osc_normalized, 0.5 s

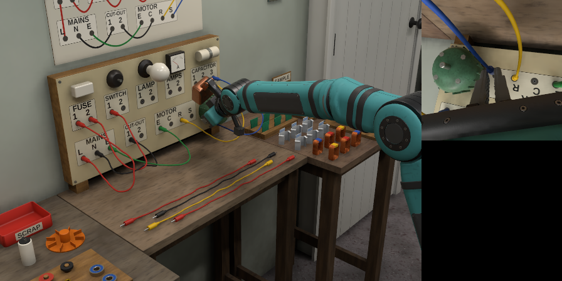R 874 -548 112, 65 -50 -57, 37 86 -34, 10. Base. Camera 294 852 723, 34 -84 -41, -93 -37 -3

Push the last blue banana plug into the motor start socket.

[0.106, -0.042, -0.012, 0.000, 0.000, 0.000, 1.00, 0.000, 0.000, 0.000]
